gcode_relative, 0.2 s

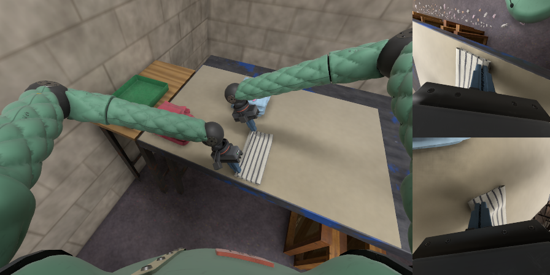R 715 -231 855, -24 -52 -82, -34 -75 57, 2. L 493 -129 853, -24 -52 -82, 34 75 -57, 3. Base. Head 0 52. Camera 141 -1 1521, 61 0 -79, 0 -100 0

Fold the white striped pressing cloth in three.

T1 G91 G1 X0.8 Y-1.0 Z-0.6 A0.0 B0.0 C0.0 S0.0
T2 G91 G1 X0.0 Y0.0 Z0.0 A0.0 B0.0 C0.0 S5.7
